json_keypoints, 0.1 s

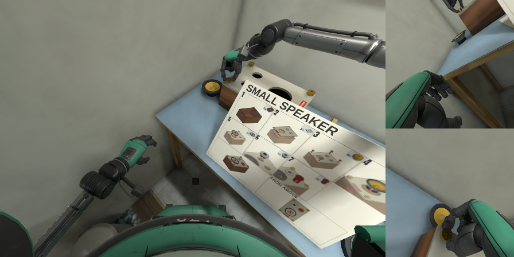R 620 -155 154, 0 0 -100, 77 64 -1, 5, tips 3 32 124, 26 58 126, 7 45 69, -10 42 62, -21 40 56. L 369 166 -6, 39 -15 -91, -84 35 -41, 46, tips 15 -17 124, 21 -77 125, 4 -77 125, -13 -77 121, -27 -79 109. Base. Head 0 50. Camera 122 -10 526, 56 1 -83, 0 -100 -1
{"right": {"points": [620.3, -154.8, 273.7, 610.3, -163.3, 153.8, 629.4, -147.4, 153.6], "thumb": [2.8, 32.0, 123.8], "index": [25.6, 58.3, 125.5], "middle": [6.8, 45.3, 69.4], "ring": [-9.7, 41.9, 62.1], "little": [-21.0, 40.3, 56.1]}, "left": {"points": [322.7, 183.7, 103.6, 341.4, 177.4, -19.2, 396.5, 154.6, 7.9], "thumb": [15.2, -16.8, 124.2], "index": [21.1, -77.3, 124.9], "middle": [3.9, -77.2, 125.5], "ring": [-12.6, -77.2, 121.5], "little": [-27.3, -79.3, 109.4]}, "base": [0.0, 0.0, 0.000], "head": [-0.002, 0.872]}

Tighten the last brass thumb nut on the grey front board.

{"right": {"points": [620.5, -155.1, 273.0, 612.3, -161.9, 153.0, 627.7, -149.1, 152.9], "thumb": [16.8, 39.9, 120.8], "index": [19.6, 50.3, 121.5], "middle": [6.8, 45.2, 69.4], "ring": [-9.7, 41.9, 61.4], "little": [-20.6, 40.4, 56.2]}, "left": {"points": [322.7, 183.4, 103.4, 341.3, 177.1, -19.5, 396.7, 154.3, 7.7], "thumb": [15.2, -16.6, 124.2], "index": [21.2, -78.0, 125.7], "middle": [4.4, -77.6, 125.4], "ring": [-12.6, -77.3, 121.4], "little": [-27.8, -79.0, 109.0]}}
